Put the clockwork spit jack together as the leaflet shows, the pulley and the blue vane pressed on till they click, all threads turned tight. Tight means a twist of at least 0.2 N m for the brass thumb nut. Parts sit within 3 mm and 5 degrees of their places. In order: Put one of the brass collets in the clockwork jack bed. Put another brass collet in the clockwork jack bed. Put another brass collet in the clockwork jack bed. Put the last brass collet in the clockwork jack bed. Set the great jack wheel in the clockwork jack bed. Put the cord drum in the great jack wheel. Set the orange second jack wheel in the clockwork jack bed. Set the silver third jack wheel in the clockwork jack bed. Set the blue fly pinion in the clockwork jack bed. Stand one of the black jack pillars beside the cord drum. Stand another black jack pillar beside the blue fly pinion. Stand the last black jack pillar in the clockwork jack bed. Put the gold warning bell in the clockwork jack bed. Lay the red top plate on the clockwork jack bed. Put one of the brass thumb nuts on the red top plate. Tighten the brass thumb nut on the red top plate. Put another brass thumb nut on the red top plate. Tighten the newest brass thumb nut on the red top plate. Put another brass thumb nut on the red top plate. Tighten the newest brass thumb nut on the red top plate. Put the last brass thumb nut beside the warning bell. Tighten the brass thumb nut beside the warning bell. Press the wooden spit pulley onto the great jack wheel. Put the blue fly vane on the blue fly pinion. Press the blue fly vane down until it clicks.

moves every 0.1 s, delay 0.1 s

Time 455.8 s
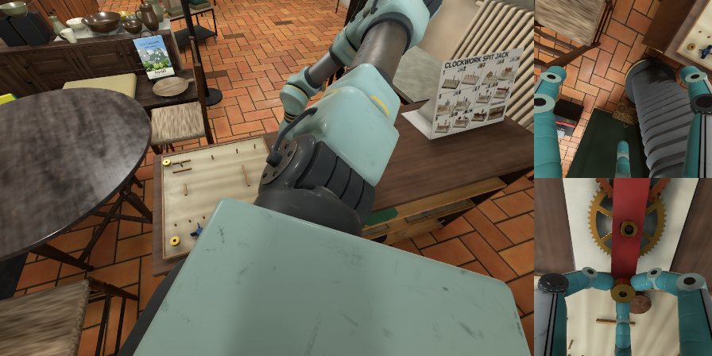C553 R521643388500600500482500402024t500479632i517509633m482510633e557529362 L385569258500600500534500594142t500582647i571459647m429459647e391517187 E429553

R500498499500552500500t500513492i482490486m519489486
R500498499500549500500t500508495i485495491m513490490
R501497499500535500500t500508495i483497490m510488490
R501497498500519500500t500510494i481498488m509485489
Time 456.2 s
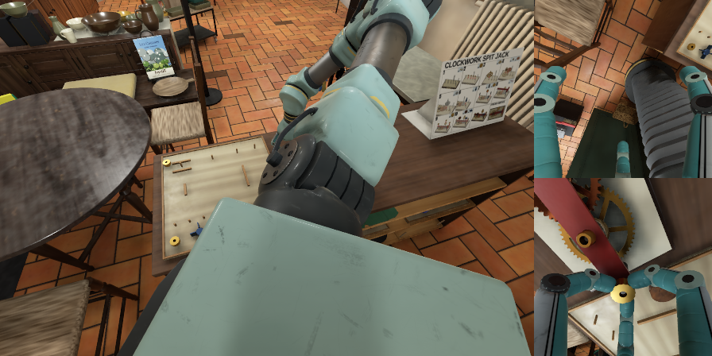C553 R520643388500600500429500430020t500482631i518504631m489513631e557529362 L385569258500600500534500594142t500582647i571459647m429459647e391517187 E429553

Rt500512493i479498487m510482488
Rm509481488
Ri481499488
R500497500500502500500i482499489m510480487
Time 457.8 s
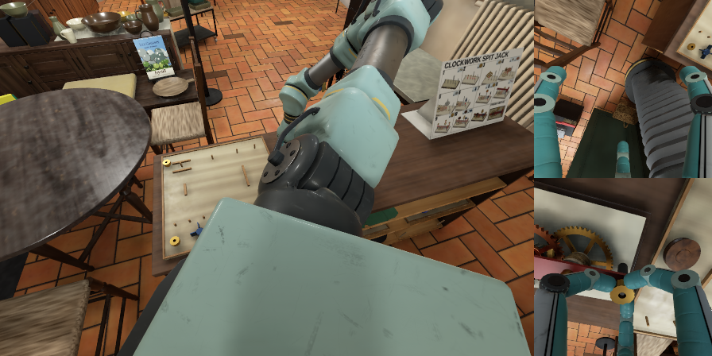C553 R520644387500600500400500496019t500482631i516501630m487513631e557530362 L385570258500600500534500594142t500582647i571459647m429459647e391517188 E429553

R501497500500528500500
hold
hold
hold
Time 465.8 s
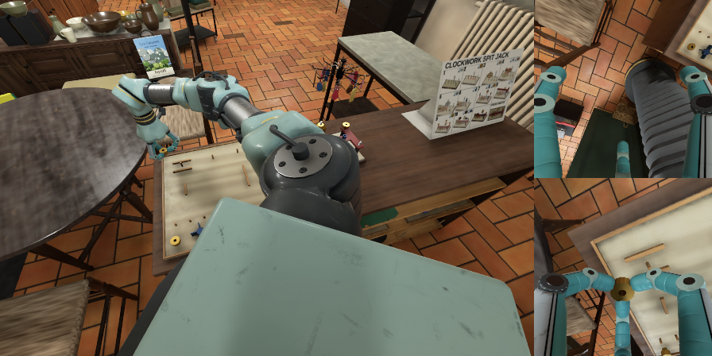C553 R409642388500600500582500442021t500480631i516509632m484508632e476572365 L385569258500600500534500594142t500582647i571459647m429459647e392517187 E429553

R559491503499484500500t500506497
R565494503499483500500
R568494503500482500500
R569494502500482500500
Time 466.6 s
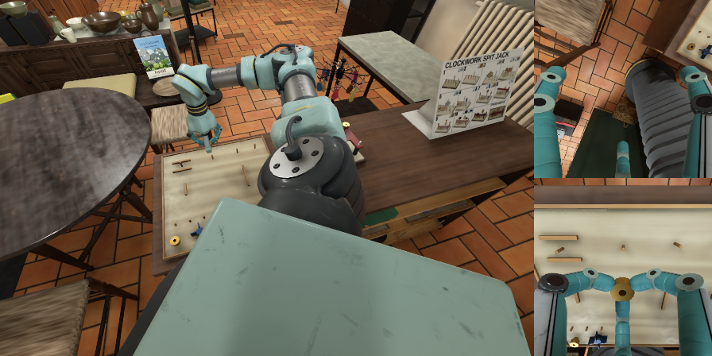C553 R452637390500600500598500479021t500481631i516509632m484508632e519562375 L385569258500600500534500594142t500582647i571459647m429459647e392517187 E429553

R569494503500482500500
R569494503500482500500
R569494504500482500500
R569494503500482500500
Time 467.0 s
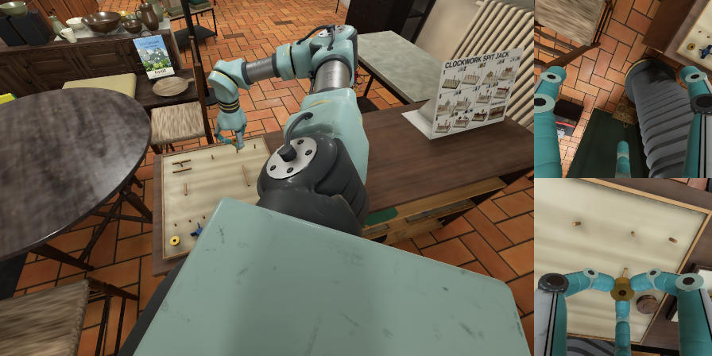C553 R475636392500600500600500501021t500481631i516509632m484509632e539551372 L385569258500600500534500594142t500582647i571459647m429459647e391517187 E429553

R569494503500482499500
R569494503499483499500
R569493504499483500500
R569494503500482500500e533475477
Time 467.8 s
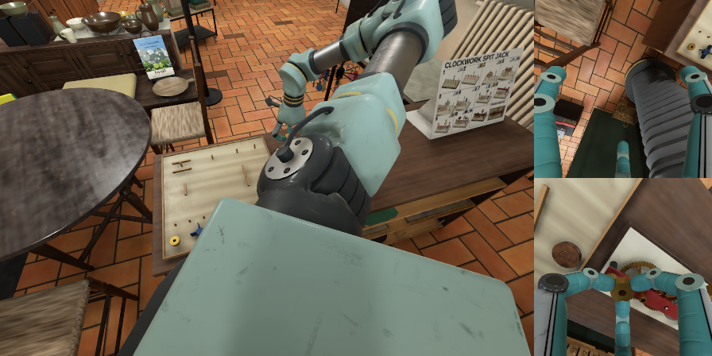C553 R523633394500600500591500543021t500481631i516509632m484509632e565531357 L385569258500600500534500594142t500582647i571459647m429459647e391517187 E429553

R569494503500482500500
R570493504500482500500e524498478
R569493504500482500500
R569494503500481499500
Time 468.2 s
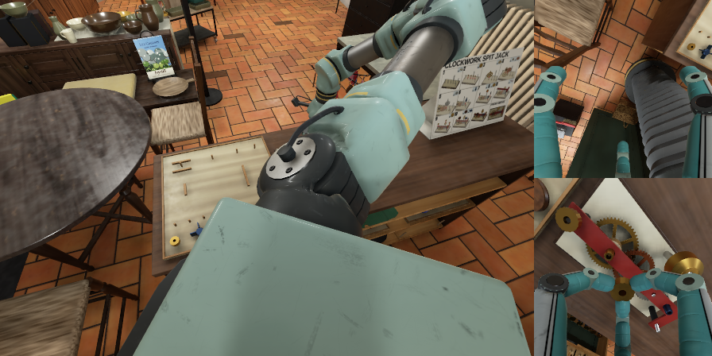C553 R547631396500600499579501561021t500481631i516509632m484509632e574527349 L384569258500600500534500594142t500582647i571459647m429459647e391517187 E429553

R569495503501481499500
R568494503501482499500
R561495503500484500500
R552498502500486500500
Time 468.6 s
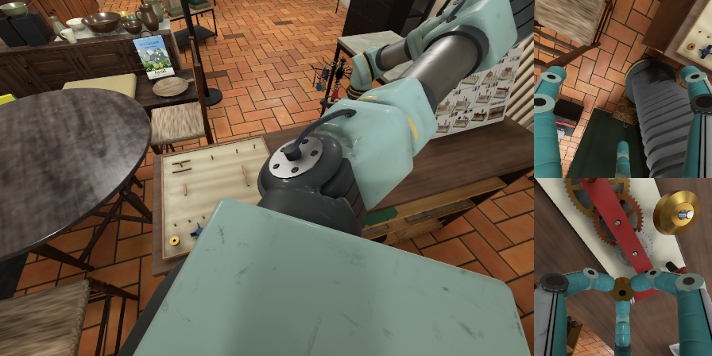C553 R571630397500600500564500577021t500481631i516509632m484509632e581528342 L384569258500600500534500594142t500582647i571459647m429459647e391517187 E429553

R538505501500488500500
R526514500500490500500
R515516500500493499500
hold
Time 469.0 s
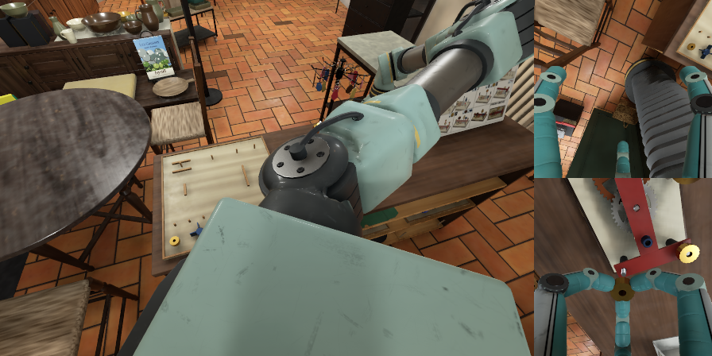C553 R585631398500600500552501585021t500481631i516509632m484509632e584533339 L384569258500600500534500594142t500582647i571459647m429459647e391517188 E429553

hold
hold
R500499498
hold
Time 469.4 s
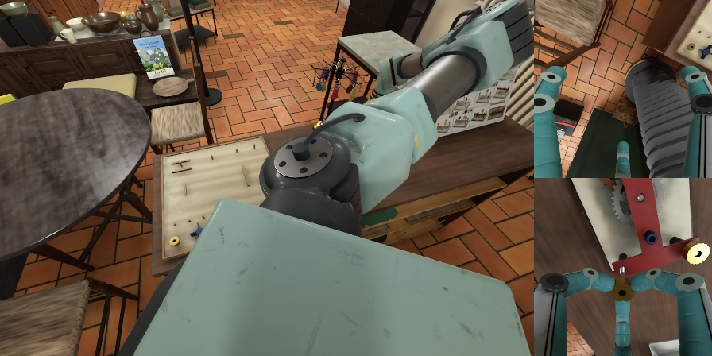C553 R587634398501600500549500587021t500481631i516509632m484509632e584535340 L384570258500600500534500594142t500582647i571459647m429459647e391517187 E429553

R500502499e501507501
R500508499i489496494
R500512499
R500513499
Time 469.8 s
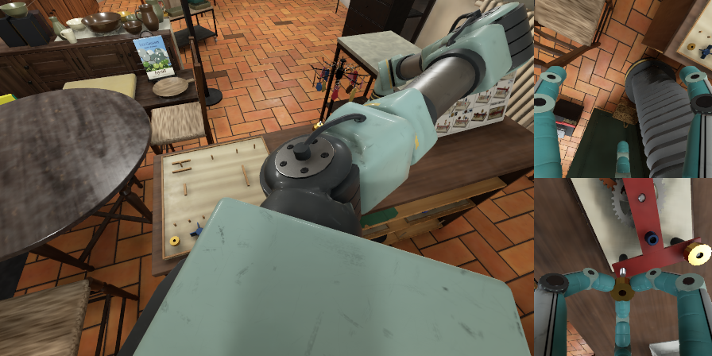C553 R587636398501600499549500587021t500481631i516509632m484509632e584537340 L384570258500600500534500594142t500582647i571459647m429459647e391517188 E429553

R500511499t500505498i491497495m508496496
R501510499t500503499i493498496m507497497
R500508499m507497496
R500505499t500504498
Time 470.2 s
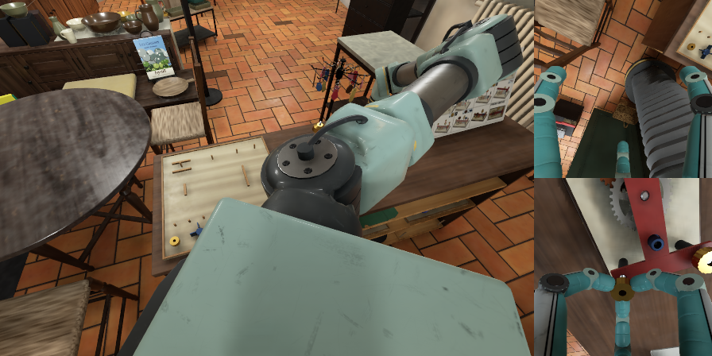C553 R587641398501600499549500587021t500481632i515509632m484509632e584540341 L384570258500600500534500594142t500582647i571459647m429459647e391517187 E429553

hold
Ri492497496m508497496
R501500499500500501500t500505498i491496495m509496495
Rt500506497i490495494m510496494
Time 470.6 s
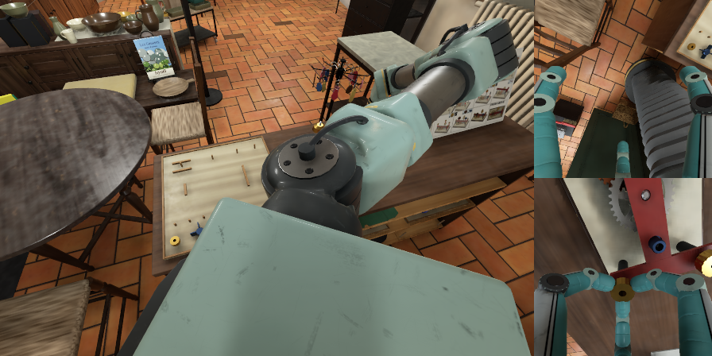C553 R587642398501600500549500587021t500481631i516509632m484509632e584541342 L384570258500600500534500594142t500582647i571459647m429459647e391517188 E429553

hold
hold
R501500499500509500500
R501500499500521500500
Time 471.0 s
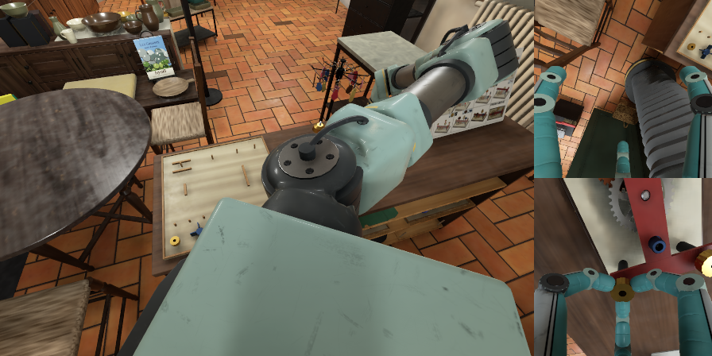C553 R587642398500600500550500587021t500481631i515509631m484509632e584542341 L384570258500600500534500594142t500582647i571459647m429459647e391517188 E429553

R501500499500540500500
R501500498500556500500
R501500498500567500500
R501500498500571500500e496497505
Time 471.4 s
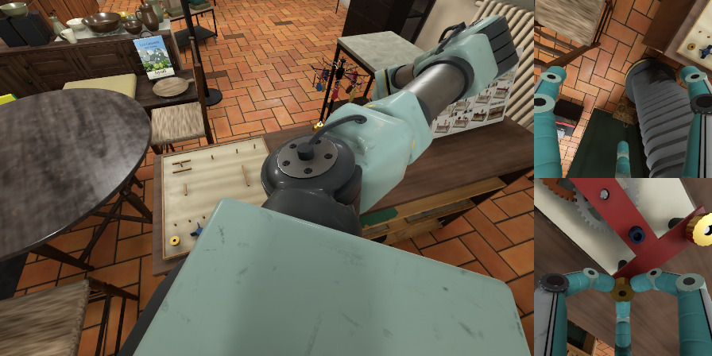C553 R587642398500600500585500553021t500481631i516509631m485509632e583541342 L384570258500600500534500594142t500582647i571459647m429459647e391517188 E429553

R501500498500572500500
R501500498500572500500
R501500498500572500500
R500500498500572500500
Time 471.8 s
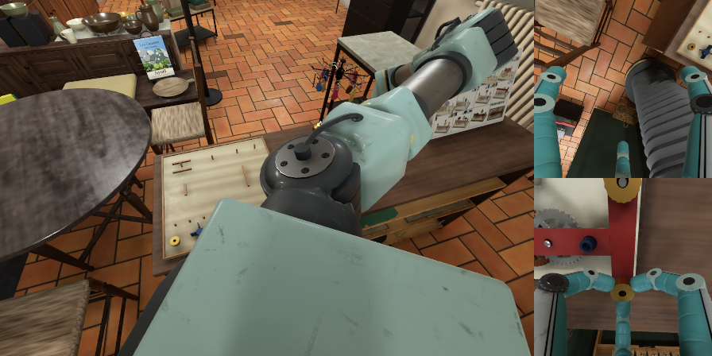C553 R587642398500600500596500472021t500481631i516509631m485509632e582539343 L384570258500600500534500594142t500582647i571459647m429459647e391517188 E429553

R500500498500572501500
R500500498500572501500
R500500498500572501500e492496508
R500500499499571500500
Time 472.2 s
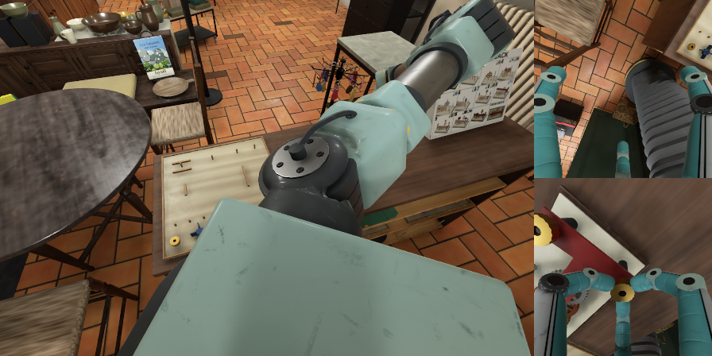C553 R587642398499600501542501409021t500481631i516509631m485509632e579536346 L384570258500600500534500594142t500582647i571459647m429459647e391517188 E429553

R500500499499571500500
R500500499500572500500
R500500499500572500500
R500500499500572500500
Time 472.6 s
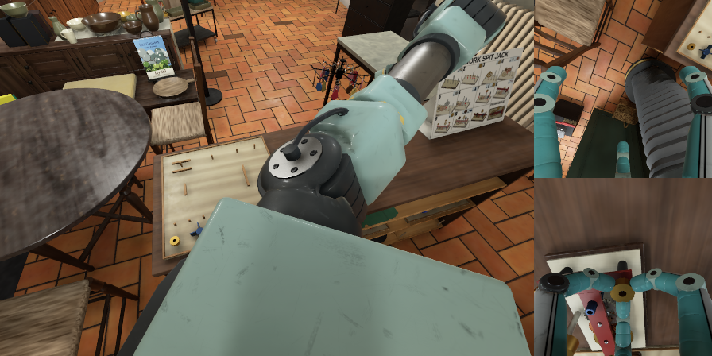C553 R587642398500600500459500409021t500481631i516509631m485509632e575534349 L384570258500600500534500594142t500582647i571459647m429459647e391517188 E429553

R500500499500572501500
R500500499500572501500e486497511
R500500499500572500500
R500500499500572500500
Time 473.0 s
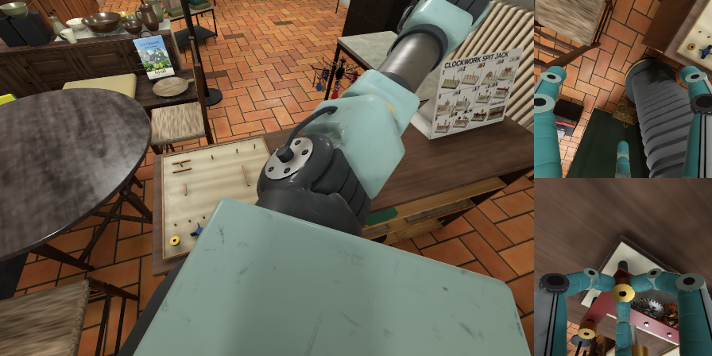C553 R587642398500600500404500471021t500481631i516509631m485509632e571531353 L384570258500600500534500594142t500582647i571459647m429459647e391517188 E429553

R500500499500572500500
R500500499500572500500
R501500499500572501500
R501500499500571500500e484503512
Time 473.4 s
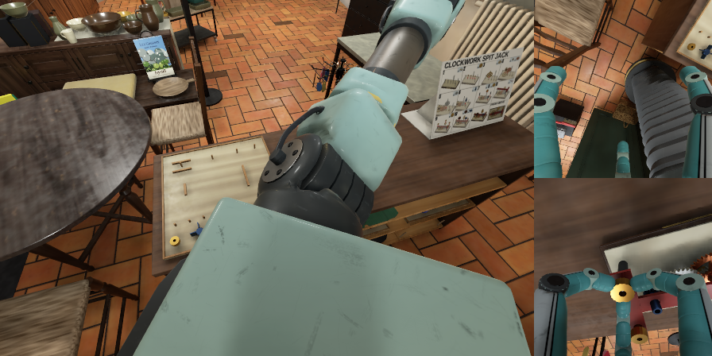C553 R587642398500600500415500553021t500481631i516509631m485509632e564530357 L384570258500600500534500594142t500582647i571459647m429459647e391517188 E429553

R501500499500571500500
R501500499500572500500
R501500499500572500500
R501501499500568500500
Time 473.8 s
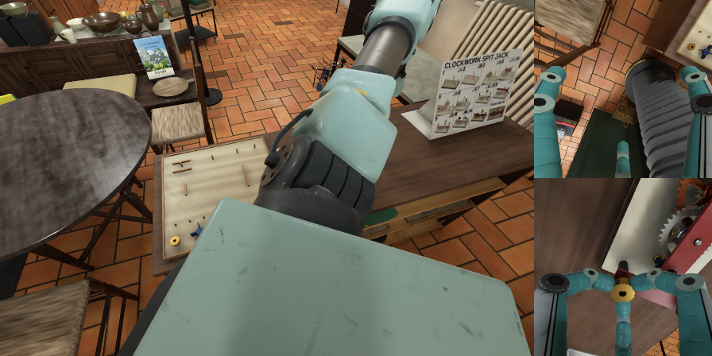C553 R587642398500600500484500599021t500481631i516509631m485509632e559530361 L384570258500600500534500594142t500582647i571459647m429459647e391517188 E429553

R501501499500548500500
hold
R501500499i489497495m509494494
hold
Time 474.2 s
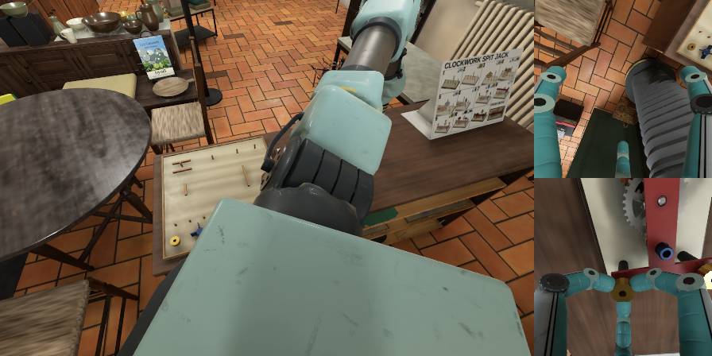C553 R587642398500600500535500593020t500481631i516509631m485510631e554532364 L385570258500600500534500594142t500582647i571459647m429459647e391517188 E429553

hold
R501500499500499500500t500504498i492498496m507495496
R501500499500493500500t500501499i497499499m503498499
R501500499501473500500t500499500i501500500m500501500e509499495
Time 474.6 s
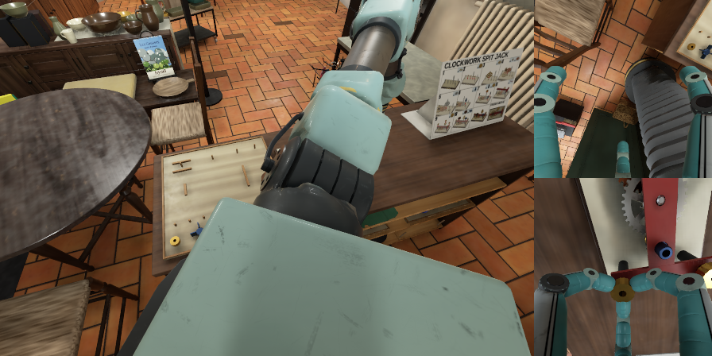C553 R587642398500600500535500594021t500481631i516509631m485509631e554532364 L385570258500600500534500594142t500582647i571459647m429459647e391517188 E429553

R501500499501450500500t500498500i502501500m498502500
R500500498500434500500t500497500i503502500m497502500
R501499498500429500500i502501500
R500498498500428500500t500499500m499501500
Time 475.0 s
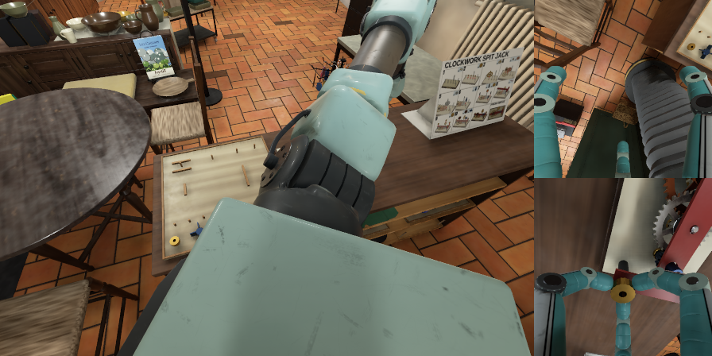C553 R587642398500600500478500598027t500478631i518510632m482511632e557531362 L384569258500600500534500594142t500582647i571459647m429459647e391517187 E429553

R500498499500428500500e520501488
R500498499500427500500i501500500m499501500
R501498499500427500500t500499500i501501500m498501500
R501498499500428500500t500499501m498501501
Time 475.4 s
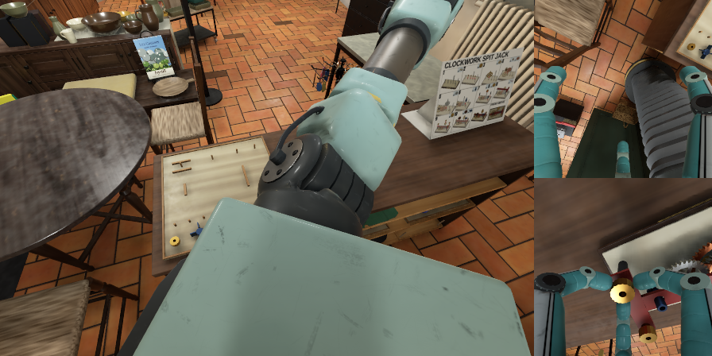C553 R587642398500600500411500546029t500477631i520511632m481511632e564530357 L384570258500600500534500594142t500582647i571459647m429459647e391517187 E429553

R501498499500428500500
R500498499500428500500i501501501
R500499499501428500500
R500498498501428500500
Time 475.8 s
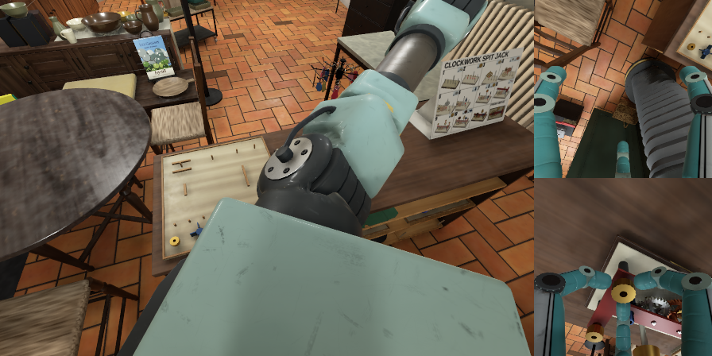C553 R587642398500600500408500462031t500476632i520512632m480512633e570531353 L384570258500600500534500594142t500582647i571459647m429459647e391517187 E429553

R500498498500428500500
R501498498500427500500e515510489
R500499499500427500500
R501499499501427500500
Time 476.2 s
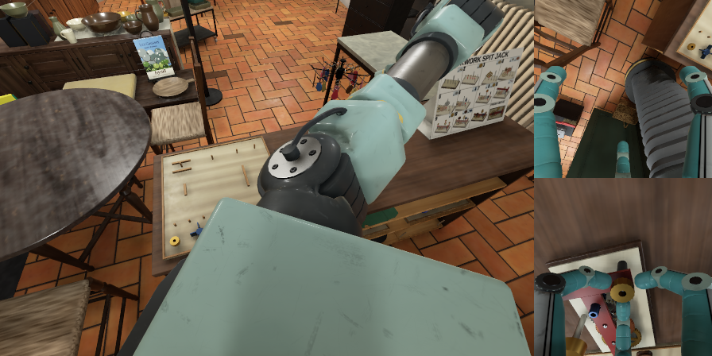C553 R587642398500600500470500405032t500476632i521512633m480512633e575533349 L384570258500600500534500594142t500582647i571459647m429459647e391517187 E429553

R501498499501428500500
R501498499500428500500
R500498499500428500500
R500498499500427500500
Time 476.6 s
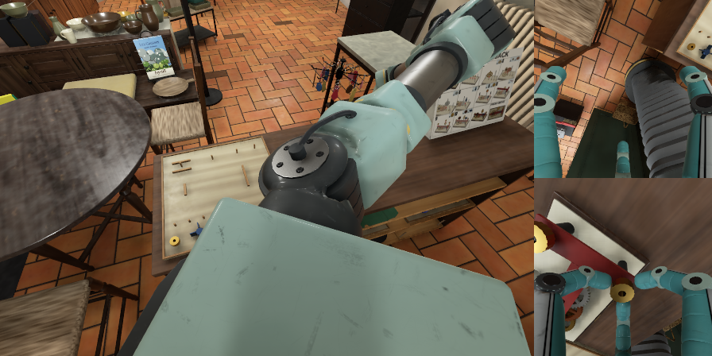C553 R587642398500600500553500415032t500476632i521512633m480512633e579536346 L384569258500600500534500594142t500582647i571459647m429459647e391517188 E429553

R500498499501427500500
R501499499501427500500
R501499498501428500500e507509494
R500499499500428500500
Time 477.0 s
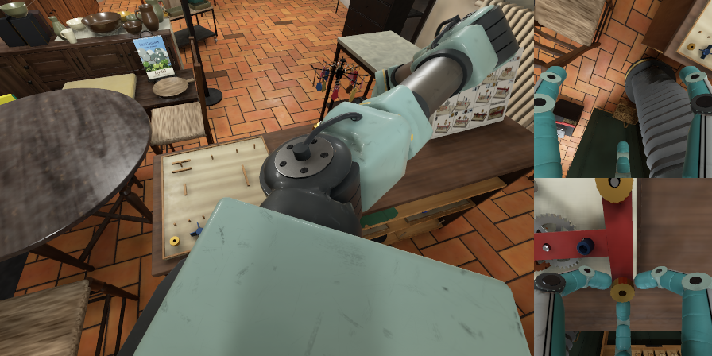C553 R587642398500600500599500487032t500476632i521512633m480512633e581538343 L384570258500600500534500594142t500582647i571459647m429459647e391517188 E429553

R500498499500428500500
R500498499500427500500
R501498498500431500500
R500499499500451500500
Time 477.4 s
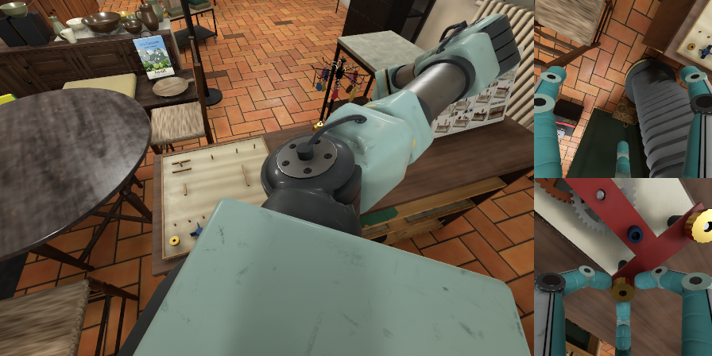C553 R587642398500600500574500567032t500476632i521512633m480512633e583540342 L384569258500600500534500594142t500582647i571459647m429459647e391517188 E429553

R500499499
hold
hold
hold
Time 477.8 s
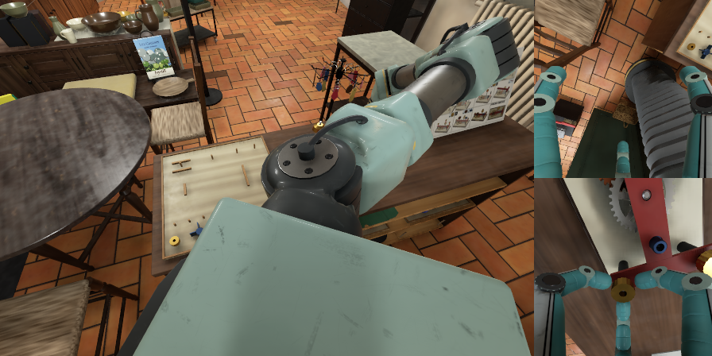C553 R587642398500600500549500587032t500476632i521512633m480512633e584541341 L384569258500600500534500594142t500582647i571459647m429459647e391517188 E429553

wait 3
R500499499
hold
hold
R501499499501501500500t500505500i496497500m504497500
R501498499501505500500
R501498499500515500500i495497500m504497500e500502500
R500498499500527500500t500503501i495498500m505497500
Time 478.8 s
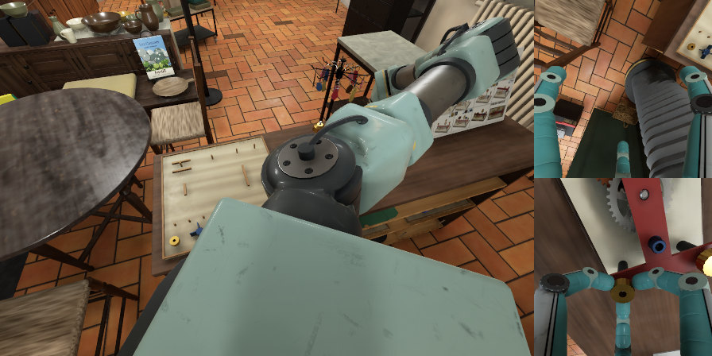C553 R587642398500600500552500585024t500480632i518510633m482510633e584541341 L384569258500600500534500594142t500582647i571459647m429459647e391517188 E429553

R500499499500543500500t500500499i498499498m502499498
R500499499500557500500t500503497i494497495m506496495
R500499499500566500500t500506495i491495493m509494492
R500498499500569500500t500507496i490495493m510493493
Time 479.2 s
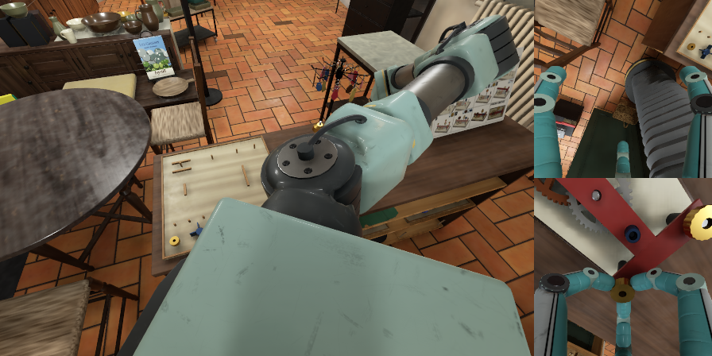C553 R587642398500600500588500547022t500481632i516509632m484510632e583541342 L384569258500600500534500594142t500582647i571459647m429459647e391517188 E429553

R500498499500570500500e495496504
R500498499500570500500i491495495m509493494
R500497499501571500500
R500497499500570500500
